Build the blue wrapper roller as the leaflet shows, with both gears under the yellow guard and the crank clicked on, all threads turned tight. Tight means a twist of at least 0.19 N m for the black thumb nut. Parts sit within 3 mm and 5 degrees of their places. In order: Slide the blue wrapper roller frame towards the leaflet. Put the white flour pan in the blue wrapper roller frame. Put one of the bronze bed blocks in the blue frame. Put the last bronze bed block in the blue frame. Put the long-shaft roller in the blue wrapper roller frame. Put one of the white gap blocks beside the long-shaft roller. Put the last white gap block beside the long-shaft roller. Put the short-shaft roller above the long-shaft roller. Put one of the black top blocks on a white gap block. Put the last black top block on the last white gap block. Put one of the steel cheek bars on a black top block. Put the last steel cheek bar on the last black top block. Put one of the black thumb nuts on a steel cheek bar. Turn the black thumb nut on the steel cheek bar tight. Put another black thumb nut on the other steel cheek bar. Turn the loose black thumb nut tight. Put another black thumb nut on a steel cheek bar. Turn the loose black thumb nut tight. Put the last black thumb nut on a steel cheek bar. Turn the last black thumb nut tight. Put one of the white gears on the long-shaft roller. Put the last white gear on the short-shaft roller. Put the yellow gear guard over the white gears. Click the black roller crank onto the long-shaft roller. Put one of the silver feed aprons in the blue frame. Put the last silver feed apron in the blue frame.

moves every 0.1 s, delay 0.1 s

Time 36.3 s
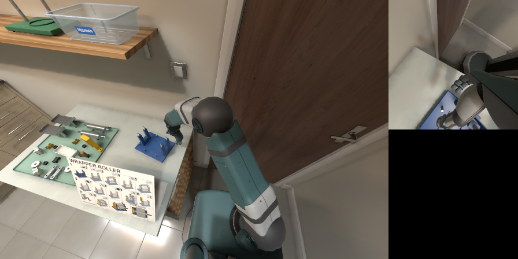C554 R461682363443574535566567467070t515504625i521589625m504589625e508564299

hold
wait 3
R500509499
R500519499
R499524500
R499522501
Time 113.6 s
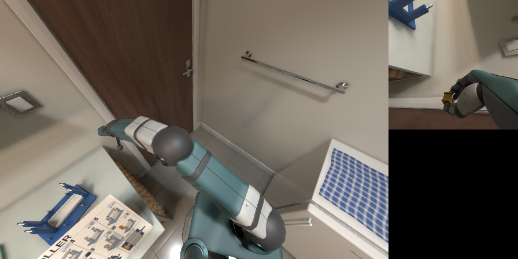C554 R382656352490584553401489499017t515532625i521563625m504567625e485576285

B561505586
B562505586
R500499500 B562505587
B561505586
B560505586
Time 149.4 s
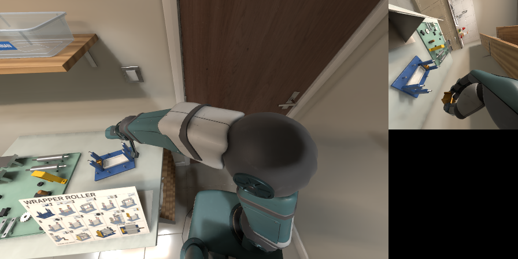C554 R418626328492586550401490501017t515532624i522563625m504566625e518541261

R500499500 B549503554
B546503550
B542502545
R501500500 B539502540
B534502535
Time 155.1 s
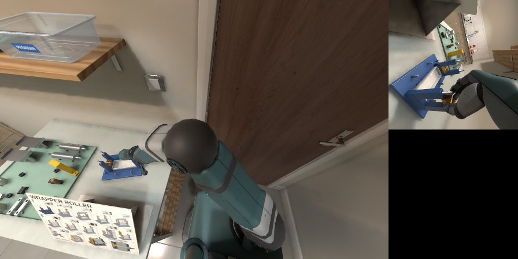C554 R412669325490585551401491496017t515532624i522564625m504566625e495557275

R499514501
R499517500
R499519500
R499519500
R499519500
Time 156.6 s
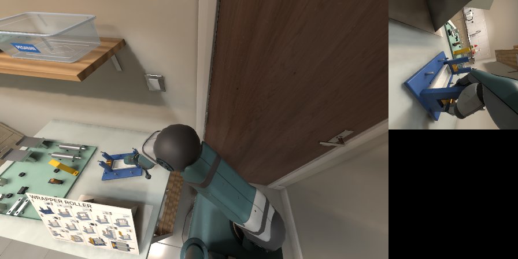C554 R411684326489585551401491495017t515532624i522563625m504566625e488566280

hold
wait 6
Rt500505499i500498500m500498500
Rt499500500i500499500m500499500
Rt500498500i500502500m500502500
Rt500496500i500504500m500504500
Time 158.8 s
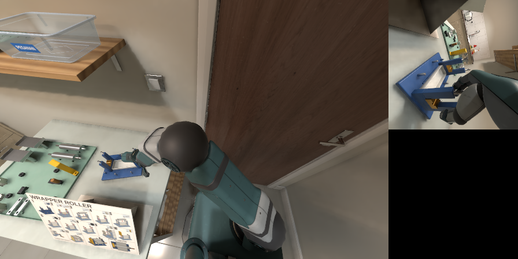C554 R411673325489585551401490495048t515516625i521578626m504579625e493560277

R484457474495501506500
R479465464492501509500
R476471460491501509500
R475473458491501509500
R475474457490500510500
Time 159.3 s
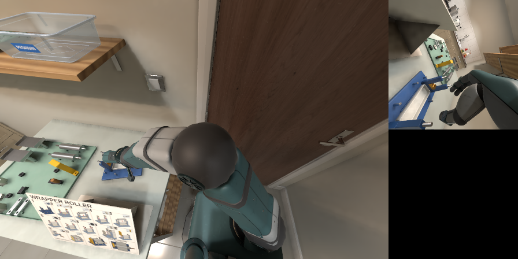C554 R403652311480588543402479498050t515514624i521579626m504579625e501550267

R475474456490500510500
R474474456489500509500
R474474457488500509500
R475475457488500509500
R475474456488499508500
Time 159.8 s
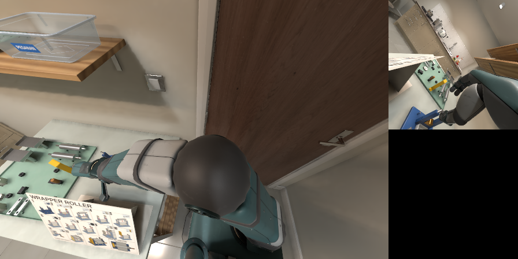C554 R389639289466590526407463504050t515514625i521579626m504579625e502548259

R475475457488499508500
R478478463489499507500
R483483471491500505500
R490490483495500503500
R497497492
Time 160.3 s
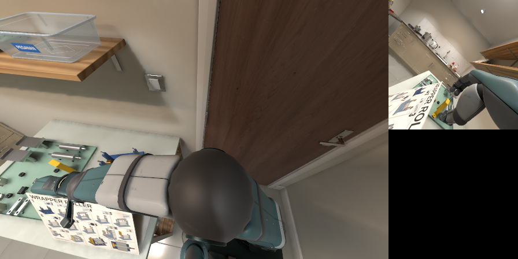C554 R377627269455589508412454512050t515514625i521579626m504579625e502548254

hold
hold
R500499500 B500500499
B500500490
B500500475
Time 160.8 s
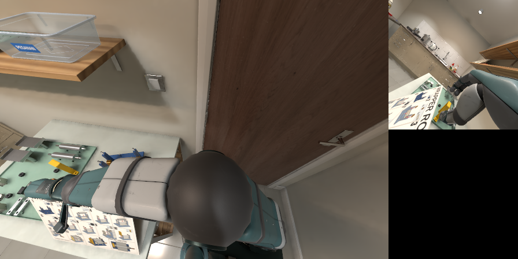C554 R376626267454588506413453512050t515514625i521579626m504579625e501548254

R501500501 B500500464
B500500466
B499500481
B492500498
B478500512
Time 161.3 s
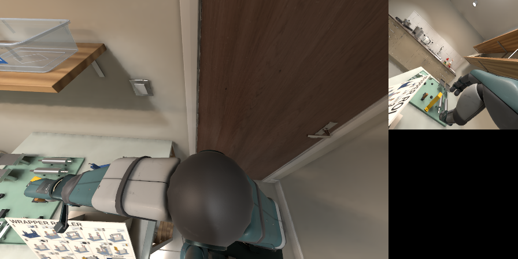C554 R376626267454588506413453513050t515514625i521579626m504579625e501548253

B462499520
R499500496 B451499525
R499500497 B446499526
R500499500500500500500 B450499524
B459499520
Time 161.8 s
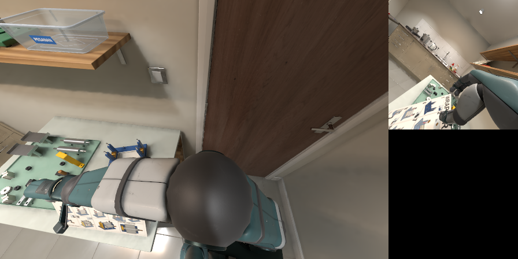C554 R376626267454588506412453512050t515514625i521579626m504579625e502548257

R501500502 B474499512
B489500503
R501500503 B496500494
B493500486
B487500479
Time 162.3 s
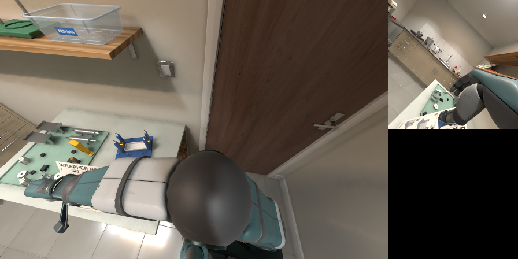C554 R376626267454588506413453513050t515514625i521579626m504579625e501548253

R500500497 B481500472
B476501465
R501500502 B471501457
B467501451
B462502446
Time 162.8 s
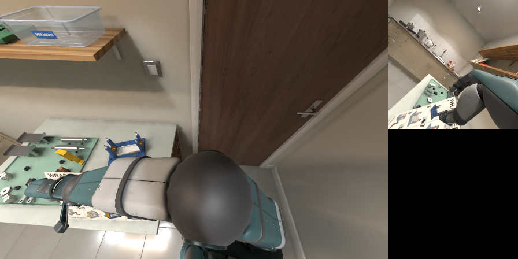C554 R377626267454588506413453513050t515514625i521579626m504579625e501548254

B458502439
R500500501500500500500 B455503434
B452503430
B448503426
B446504422
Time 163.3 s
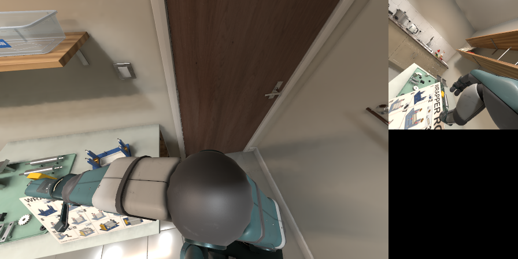C554 R376626268454588507413453513050t515514625i521579626m504579625e501548255

B444504417
B442504417
R500500501 B440505415
B440505412
B440505413
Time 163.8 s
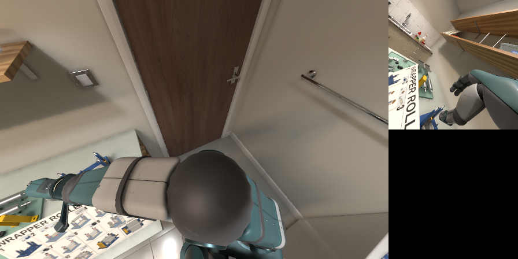C554 R377626268454588507413453513050t515514625i521579626m504579625e501548256

B440505415
B441505415
B442505416
B443505418
B445505421
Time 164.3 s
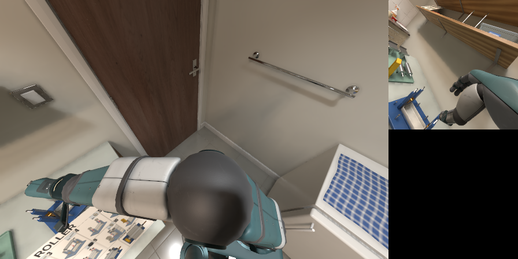C554 R377626268454588507413453513050t515514625i521579626m504579625e501548255

B447504425
B450504430
B453504434
B457503438
B461503445
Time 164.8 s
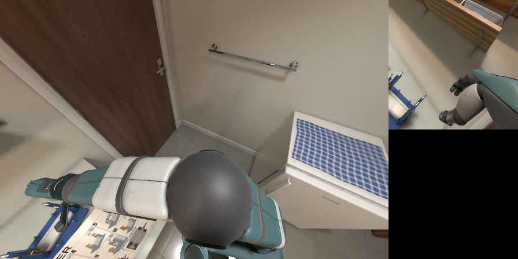C554 R377626268454588507413453513050t515514625i521579626m504579625e501548255

R500500500 B465503451
B470502457
R500499500 B475502465
B479502472
R500500500 B484501479
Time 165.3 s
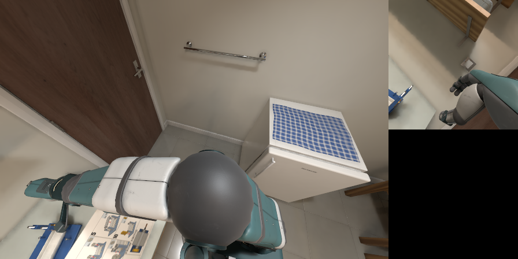C554 R377626268454588507413453513050t515514625i521579626m504579625e501548254

B489501487
R500500499 B495501492
B497501496
B494501498
B487501498
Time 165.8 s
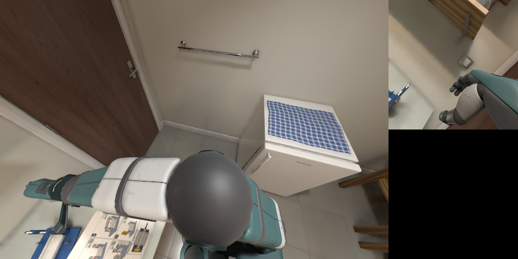C554 R376626267454588506413453512050t515514625i521579626m504579625e501548253

B479501500
B472501502
B466501505
B460500507
B454500507
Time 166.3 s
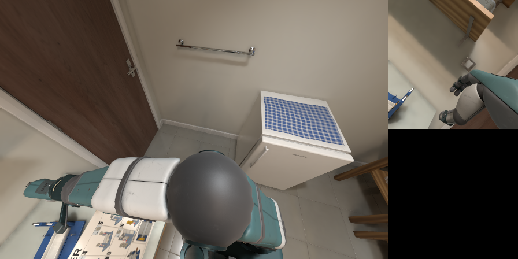C554 R376626267454588506413453512050t515514625i521579626m504579625e502548255

B448500506
B443499505
B439499506
B435499504
B431499502
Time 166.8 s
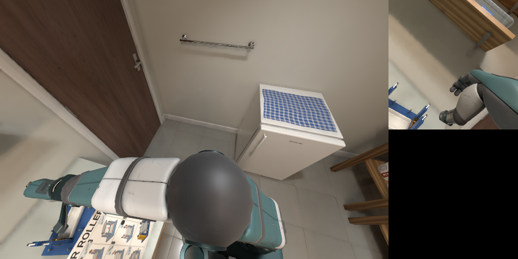C554 R376626267454588506413453512050t515514625i521579626m504579625e502548257

B429499501
B426499500
B425499499
B424499498
B424499498
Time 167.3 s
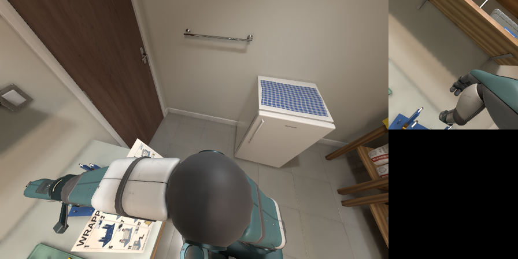C554 R376626267454588506413453512050t515514625i521579626m504579625e502548257

B424499497
B425499496
B427499495
B429499495
B433499495
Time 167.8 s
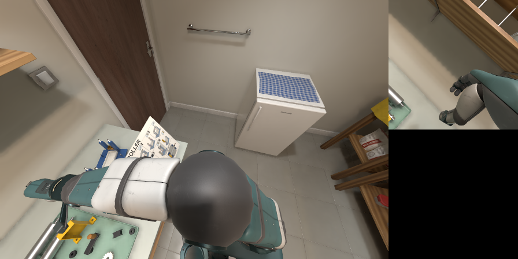C554 R376626267454588506413453512050t515514625i521579626m504579625e502548257

B436499495
B440500495
B445500495
B451500497
B456499498
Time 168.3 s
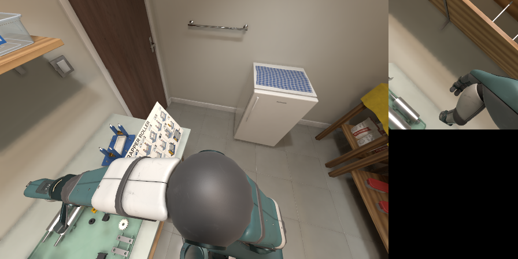C554 R376626267454588506413453512050t515514625i521579626m504579625e502548256

B462500498
B468500497
B475500498
B482500499
B489499500
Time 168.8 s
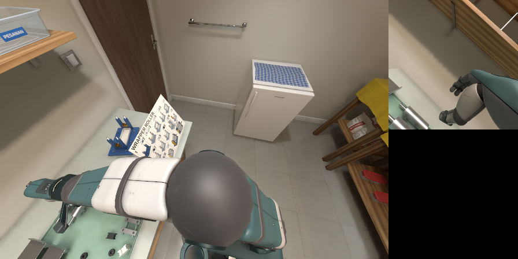C554 R376626267454588506412453512050t515514625i521579626m504579625e502548255

hold
hold
hold
hold
R499502500 B500500500
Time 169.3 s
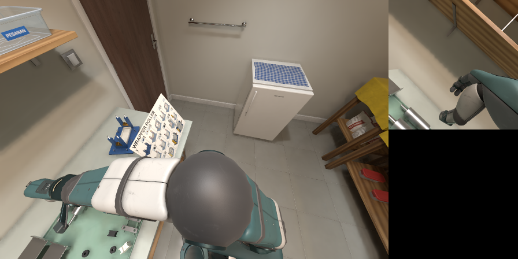C554 R376626267454588506413453512050t515514625i521579626m504579625e501548253

R494516502
R488532505
R482545506499501500500
R480550507
R480553507
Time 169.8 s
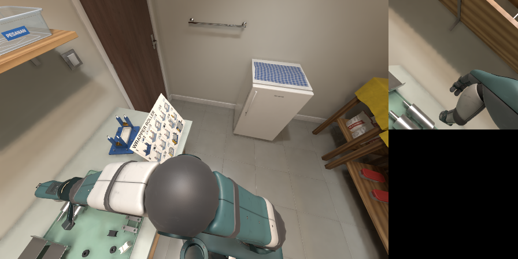C554 R371640269454589506413453514050t515514625i521579626m504579625e493554255

R480553507500501501500
R479553507
R479553507
R480553507499501500500
R480552506
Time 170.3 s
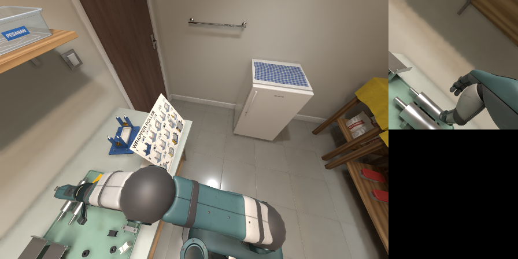C554 R360668273454589507413453515050t515514625i521579626m504579625e476573258

R482546506
R486537505
R492521503
R498507501500500501500
hold
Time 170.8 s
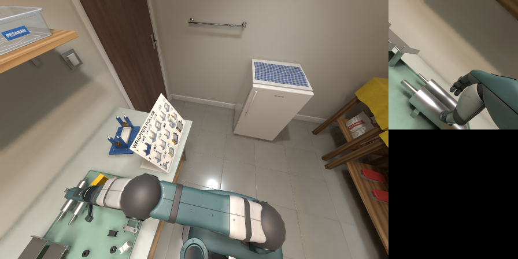C554 R353686275454589506413454516050t515514625i521579626m504579625e466592260

hold
hold
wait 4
R499499500
hold
hold
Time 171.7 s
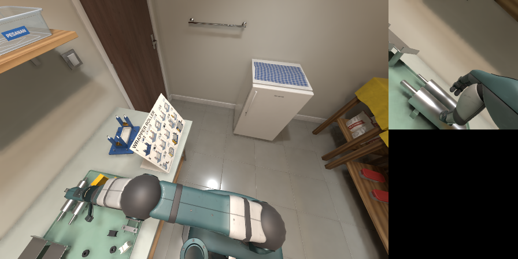C554 R352686275454588506413453516050t515514625i521579626m504579625e466593260

hold
R502511500501500500500
R502522500502499500500
R502525500
R501520500
R500512500
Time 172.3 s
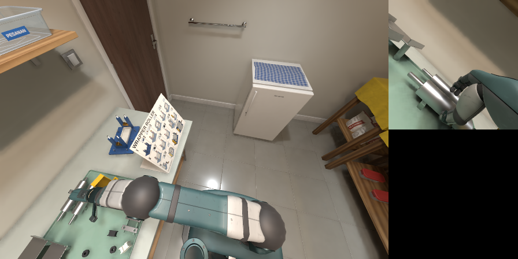C554 R353693275454588507413453514050t515514625i521579626m504579625e465597261

hold
hold
hold
R501499500t500506500i500494500m500495500
hold
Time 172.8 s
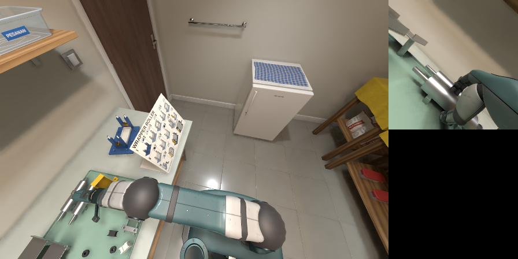C554 R353696275454588507413453514050t515514625i521579626m504579625e464600261

Rt500506500i500494500
Rt500505500i500493500m500495501
Rt500499500i500493500m500495501
Ri500498500m500495500
Ri500499499m500494499
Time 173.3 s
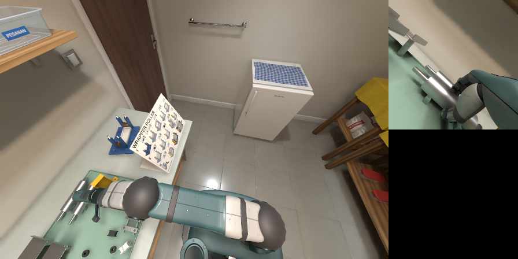C554 R353696275453588508413453514037t515518625i521571626m504571626e464600261

Rt500509499i500492498m500497499
Rt502527494i499480495m500491497
Rt504541485i499471489m500486494
Rt505545481i498468487m501483493
Rt505545480i498467486m501483493
hold
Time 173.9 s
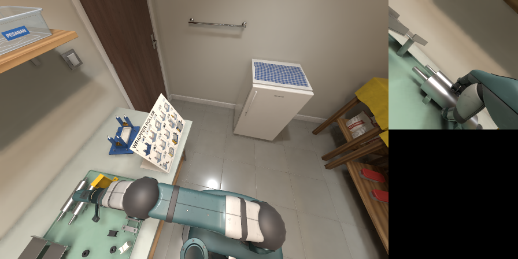C554 R353696275454588507413453515033t516521624i524569626m504569625e464600261

hold
hold
R500483500
R500466502500500498500
R501450511499502494500
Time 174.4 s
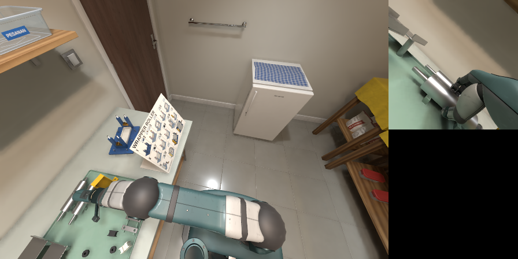C554 R353695275454589507413454515033t515521624i523568626m504569625e465599261

R503444521497504489500
R504444528496505485500
R504446530496505483500
R504448531496505482500
R504449530495505483500
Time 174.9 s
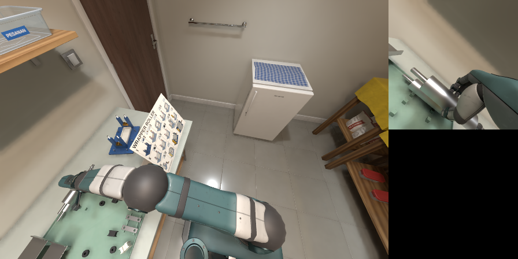C554 R355670286473596505406473522033t514520624i523568626m504569625e471582264

R505456527496504485500
R504464521497503488500
R502479513498502493500t507546480m500484494
R501491505
hold
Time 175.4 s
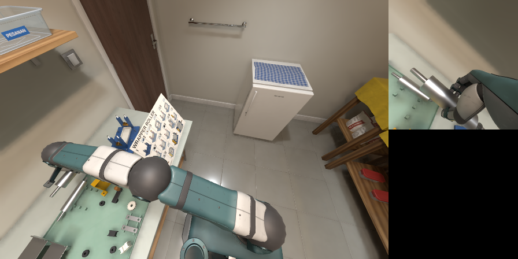C554 R357651297497600500404497529033t514521624i523568626m504569625e472584268

hold
hold
B504500500
B510500501
B518500502
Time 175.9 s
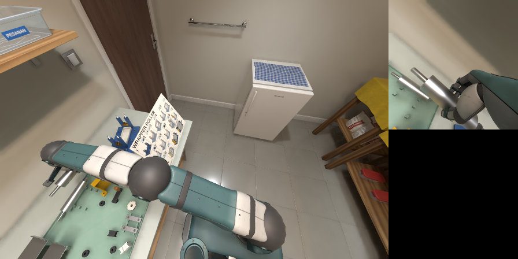C554 R358651297497600500404498529033t515520624i523568626m504569625e472584269

B526500503
B533500504
B540500504
Rt508546480i497467486 B547500505
B553500505
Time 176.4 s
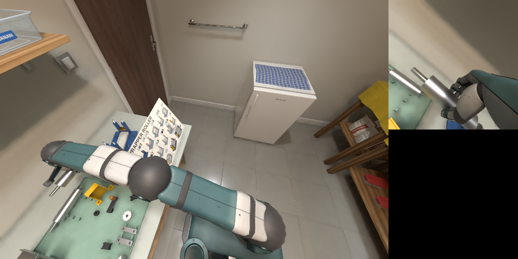C554 R358651297497600500404497529033t515520624i523568626m504569625e472584269

B558500506
B562501506
B566501506
Rt503546479i501467486m501487495 B570500505
B573500504
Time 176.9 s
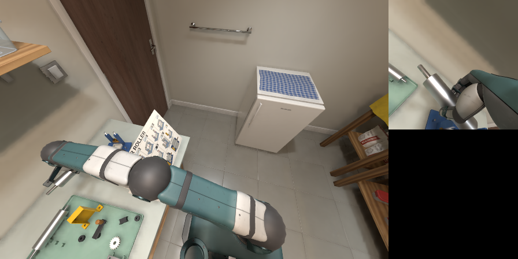C554 R358651297497600500404497529032t519520625i519568626m503566625e472584269

Rt501546480 B574501506
B575501507
B575501506
B575500505
B573500505
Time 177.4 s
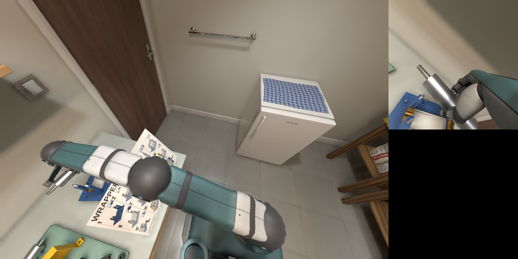C554 R358651297497600500404497529032t518520625i520568626m503567625e472584269

B571500506
Rt501546480 B567501507
B564501506
B559500504
B555500503
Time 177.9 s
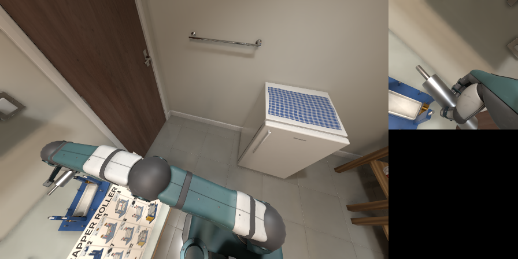C554 R358651297497600499404497529032t516520624i520568626m503568625e472584268

B549500504
B542500504
B535500503
B528500503
B520500502
